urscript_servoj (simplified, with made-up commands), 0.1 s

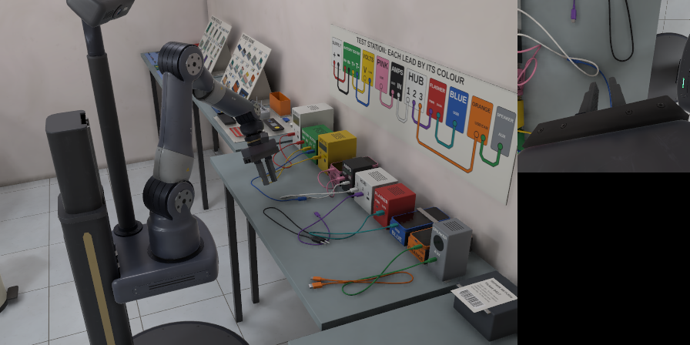R joints -33 21 105 -28 62 117, 394 109 868, 16 -39 -91, -93 -36 -1, 23. Torso joints 385. Base. Camera -89 -1303 1638, 27 85 -45, 95 -32 -4
servoj([-0.5794, 0.3603, 1.8326, -0.4835, 1.0863, 2.0478])
rq_move(202)
set_torso([0.385])
set_base([0.000, 0.000, 0.0000])

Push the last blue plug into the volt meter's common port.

servoj([-0.5798, 0.3778, 1.8444, -0.4900, 1.0611, 2.0598])
set_base([0.000, 0.000, 0.0001])
